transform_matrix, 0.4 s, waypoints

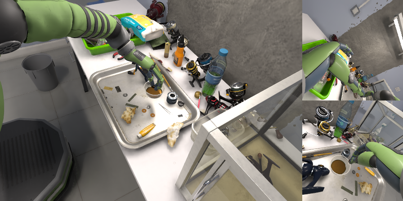R 715 -274 79, 8 -10 -99, 57 -81 13, 3, tips 22 68 141, 22 83 144, 6 89 144. L 594 151 262, 45 -89 -2, -89 -45 2, 118, tips 15 27 141, 23 -110 144, 6 -110 144. Camera 432 -773 641, 35 55 -76, 88 -48 6
right matrix: 0.818 0.570 0.080 0.715 0.575 -0.811 -0.103 -0.274 0.006 0.131 -0.991 0.079; gripper: 0.003; thumb: 0.022 0.068 0.141; index: 0.022 0.083 0.144; middle: 0.006 0.089 0.144
left matrix: 0.026 -0.892 0.450 0.594 -0.006 -0.451 -0.893 0.151 1.000 0.020 -0.017 0.262; gripper: 0.118; thumb: 0.015 0.027 0.141; index: 0.023 -0.110 0.144; middle: 0.006 -0.110 0.144

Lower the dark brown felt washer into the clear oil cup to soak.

right matrix: 0.818 0.572 0.063 0.731 0.575 -0.813 -0.088 -0.243 0.001 0.108 -0.994 0.057; gripper: 0.000; thumb: 0.023 0.073 0.139; index: 0.021 0.077 0.143
left matrix: 0.024 -0.893 0.450 0.594 -0.006 -0.450 -0.893 0.151 1.000 0.019 -0.017 0.262
